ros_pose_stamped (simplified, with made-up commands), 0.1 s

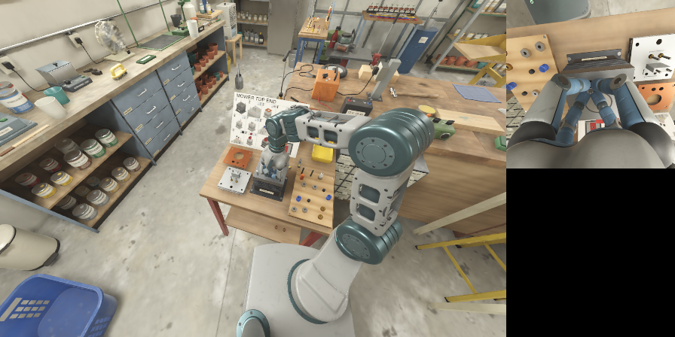R 448 160 152, 0 0 -100, 86 50 0, 8, tips 0 -14 157, 13 0 157, 0 13 157, -14 0 157. Base. Camera 13 175 749, 60 10 -80, 16 -99 0
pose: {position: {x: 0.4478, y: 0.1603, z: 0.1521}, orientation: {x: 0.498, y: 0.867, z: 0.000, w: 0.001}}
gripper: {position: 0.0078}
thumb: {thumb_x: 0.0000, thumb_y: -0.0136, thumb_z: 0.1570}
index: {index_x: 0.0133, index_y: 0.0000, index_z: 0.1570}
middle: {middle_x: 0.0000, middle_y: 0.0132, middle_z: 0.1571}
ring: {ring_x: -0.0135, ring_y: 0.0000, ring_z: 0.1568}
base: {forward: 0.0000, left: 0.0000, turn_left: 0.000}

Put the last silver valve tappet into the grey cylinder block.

pose: {position: {x: 0.4479, y: 0.1603, z: 0.1477}, orientation: {x: 0.498, y: 0.867, z: 0.001, w: 0.001}}
gripper: {position: 0.0000}
thumb: {thumb_x: 0.0000, thumb_y: -0.0057, thumb_z: 0.1532}
index: {index_x: 0.0016, index_y: 0.0000, index_z: 0.1511}
middle: {middle_x: 0.0000, middle_y: 0.0012, middle_z: 0.1502}
ring: {ring_x: -0.0027, ring_y: 0.0000, ring_z: 0.1509}
